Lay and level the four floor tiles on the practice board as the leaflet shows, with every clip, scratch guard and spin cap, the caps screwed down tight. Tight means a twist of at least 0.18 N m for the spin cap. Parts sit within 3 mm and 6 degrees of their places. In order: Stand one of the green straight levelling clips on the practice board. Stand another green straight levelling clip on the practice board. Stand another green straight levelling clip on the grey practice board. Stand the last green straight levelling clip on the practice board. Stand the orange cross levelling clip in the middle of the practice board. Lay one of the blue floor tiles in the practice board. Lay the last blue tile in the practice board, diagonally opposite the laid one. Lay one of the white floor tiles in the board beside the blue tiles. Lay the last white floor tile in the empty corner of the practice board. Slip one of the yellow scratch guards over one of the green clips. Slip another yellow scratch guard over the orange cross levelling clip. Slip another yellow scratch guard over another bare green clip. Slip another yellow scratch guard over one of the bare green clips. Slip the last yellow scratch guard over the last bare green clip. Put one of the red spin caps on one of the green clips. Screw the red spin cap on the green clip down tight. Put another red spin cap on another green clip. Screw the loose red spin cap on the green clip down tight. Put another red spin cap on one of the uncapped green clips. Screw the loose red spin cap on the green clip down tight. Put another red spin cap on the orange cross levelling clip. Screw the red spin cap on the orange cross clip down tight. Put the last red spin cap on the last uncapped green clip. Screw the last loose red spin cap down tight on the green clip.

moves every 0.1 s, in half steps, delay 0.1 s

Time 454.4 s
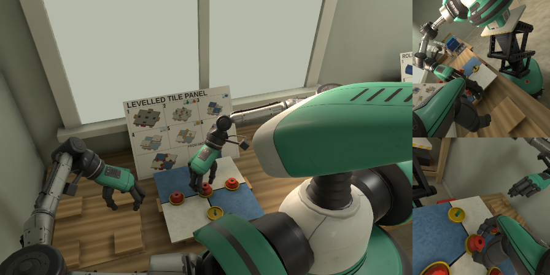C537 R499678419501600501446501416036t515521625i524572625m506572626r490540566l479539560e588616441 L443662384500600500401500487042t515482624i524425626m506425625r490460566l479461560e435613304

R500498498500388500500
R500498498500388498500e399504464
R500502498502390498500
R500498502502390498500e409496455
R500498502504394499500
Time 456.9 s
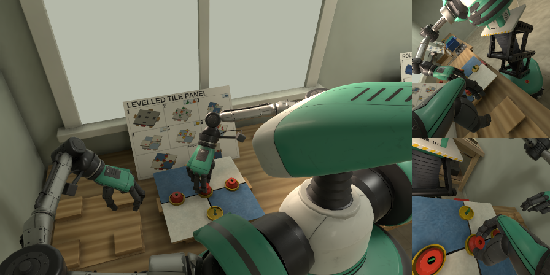C537 R499679419502600500442501418024t514527624i524564625m506567626r490540560l479540555e593613441 L443662383500600500401500487042t515482624i524425626m506425625r490460566l479461560e435612304

R502502502502590502500r500501497l500500498e544430494
R502502502502582500500 L500500500
R500502502502570500500e496408479
R502502502502560500500m500490497r499501499l500501499e486420477
R502502502500556500500e487452483
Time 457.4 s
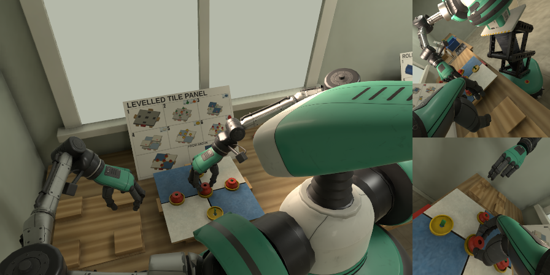C537 R499679419500600500402500479023t515527625i524564626m506566625r490541557l479540552e597594438 L443662383500600500401500487042t515482624i524425626m506425625r490460566l479461560e435613304

R502502500500560498500e500496500
R502504500500572498500m500491497r500501499l500501499e503550517
R502504502500582500500
R502502502500594500500
R500504502500604498500
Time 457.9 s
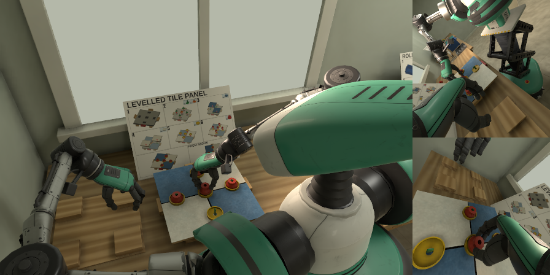C537 R499679419500600499409500541023t516527625i524564626m506565625r490542556l478542551e594599439 L443662384500600500401500487042t515482624i524425626m506425625r490460566l479461560e435612304

R500502502500610498500
R500502500502612498500e402510480
R500502500502612498500
R500502500500612498500e405510467
R500502500498612498500e415514465
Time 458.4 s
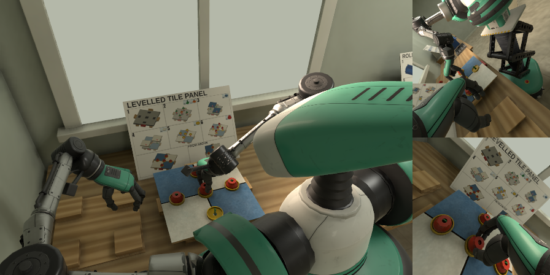C537 R499679419499600500484500599023t514526625i524563626m506565625r490542556l478542551e572603434 L443662383500600500401500487042t515482624i524425626m506425625r490460566l479461560e435612304

R502502500500610498500
R502502498498610498500e439532469
R502502498498610500500e444508464
R500502498498580500500e463494472
R500502500498536500500
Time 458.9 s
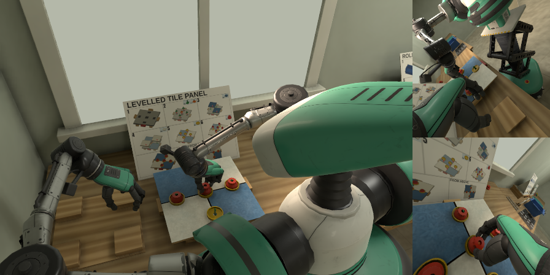C537 R499679419499600501572500569023t513526625i524563626m506565625r490542556l478542551e556606426 L443662384500600500401500487042t515482624i524425626m506425625r490460566l479461560e435612304

R500500500498508500500
hold
Rt504517495i499493497m500493497r500501500
R500500500498498500500t502508498i499497499m500497499
R500500500498492500500t500499500i500501500m500501500r500499500
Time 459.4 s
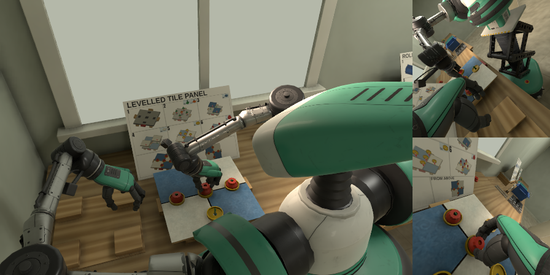C537 R499679419499600500577500563023t513526624i524564625m506566625r490543556l478542551e556606426 L443662384500600500401500487042t515482624i524425626m506425625r490460566l479461560e435612304

R500498500500482500500r500499500
R500498500500470500500t500498500i500501500m500502500
R500500500500444500500t500498500i500502500m500503500
R500500500500414500500t500496500i500504500m500504500e537466518
R500498500500398500500t501496500i500507500m500505500r500500503l500498503
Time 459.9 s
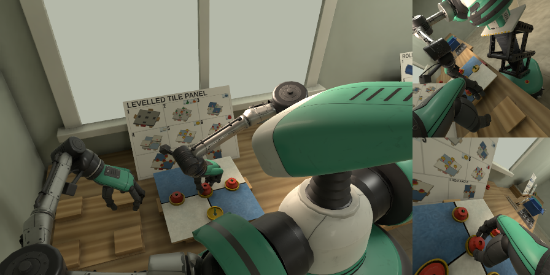C537 R499679419499600500545500589030t513523625i524567626m506569625r490542556l478542551e561602428 L443662384500600500401500487042t515482624i524425626m506425625r490460566l479461560e435612304

R500498500500394500500t501498500r500499503l500499503e562464527
R500500502500394500500t502500500r500499507l501498505
R500500500500392500500l501499502e580478528
R500500500500392500500l500500502
R500498500500392500500r500500502l501499503e593490525
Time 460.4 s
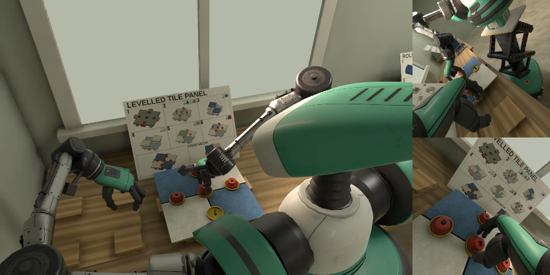C537 R499679419500600500451500587036t515521625i524572626m506572625r490541563l478540556e580595435 L443662384500600500401500487042t515482624i524425626m506425625r490460566l479461560e435612304

R500500500498394500500r500500502
R500498500498394500500r500500502l501499503e577494511
R500500500498406502500
R500498502498426502500l500500501e525480495
R500500502498440500500e508474491
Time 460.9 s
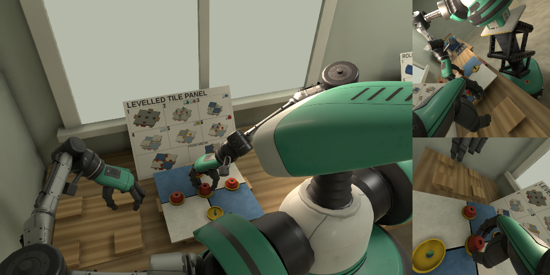C537 R499679419501600500402501518036t515521625i524573626m506572625r490541566l479539559e595592437 L443662384500600500401500487042t515482624i524425626m506425625r490460566l479461560e435612304

R498498502500444500500
R498498502500444502500e518536514
R500500502498444502500e524574525
R502502502498442500500e524594525
R502500500500436500500e511602518
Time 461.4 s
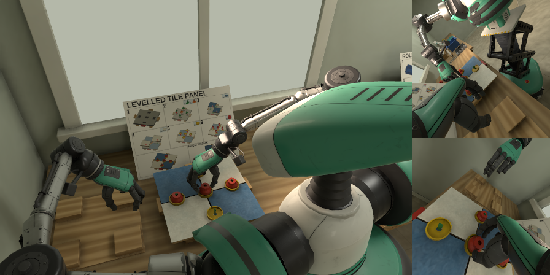C537 R499679419501600500405501468036t515521625i524573626m506572625r490541566l479539559e599603440 L443662384500600500401500487042t515482624i524425626m506425625r490460566l479461560e435612304

R502500500500420500500
R500500500500404500500
R499500496500394500500
R498500498500392500500e411530488
R500500498500392498500
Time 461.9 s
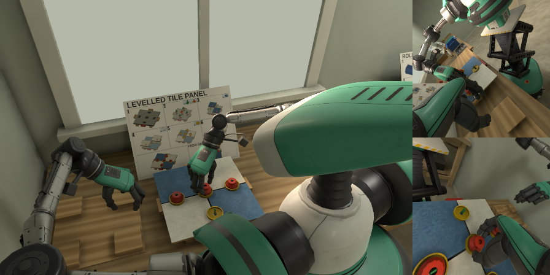C537 R499679419500600500461500408036t515521625i524573626m506572625r490541566l479539559e587619441 L443662384500600500401500487042t515482624i524425626m506425625r490460566l479461560e435612304

R500500498500392498500e398506471
R500498498500390498500e397494463
R500498500502390498500e405484457
R500500500504392499500
R500498500504402499500
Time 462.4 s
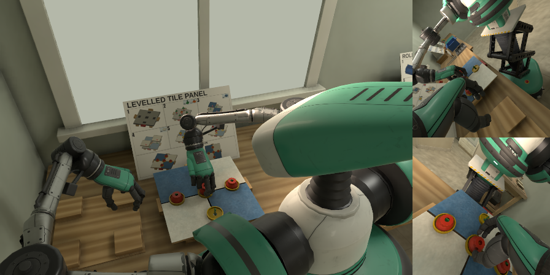C537 R499679419499600499555500416036t515521625i524573626m506572625r490541566l479539559e563619432 L443662384500600500401500487042t515482624i524425626m506425625r490460566l479461560e435612304

R500500500502438498500e462490474
hold
hold
hold
R502500502502502498500t500504500i500496500m500497500
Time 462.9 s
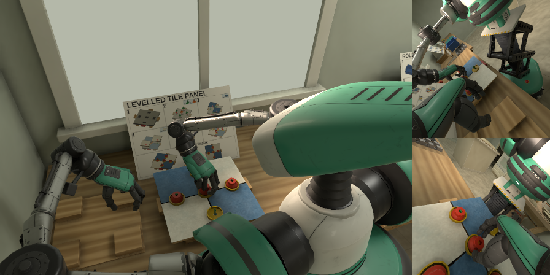C537 R499679419500600500575500434036t515521625i524573626m506572625r490541566l479539559e558618428 L443662384500600500401500487042t515482624i524425626m506425625r490460566l479461560e435612304

R502500502502504500500t500506500i500494500m500495500
R502500500502506500500i500494500
R500500500500506500500t500505500i500494500m500495500
R500500500500508500500t500505500i500494500m500495500
R500500500500516500500t500500499i500494500m501500500
